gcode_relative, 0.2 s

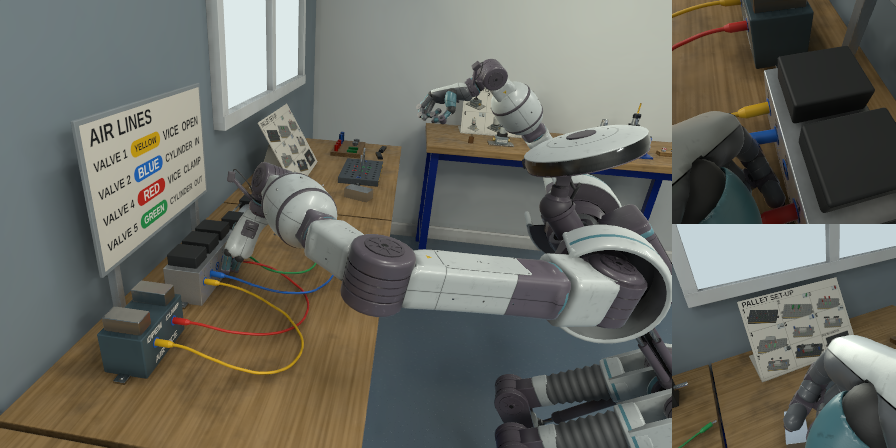R 554 -474 331, 32 52 -79, 86 -52 1, 8, tips 24 38 133, 26 78 135, 9 55 93. L 967 171 47, 48 -31 -82, 14 -90 42, 9, tips 24 -36 133, 27 -76 134, 9 -53 87. Base. Camera 422 1130 657, 24 -88 -41, -96 -28 5

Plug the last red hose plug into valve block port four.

T2 G91 G1 X-2.8 Y1.7 Z4.1 A0.0 B0.0 C0.0 S9.1
T2 M100 (thumb) -0.9 -1.7 -0.6
T2 M100 (index) -0.3 -1.4 0.6
T2 M100 (middle) 0.0 -1.1 3.0
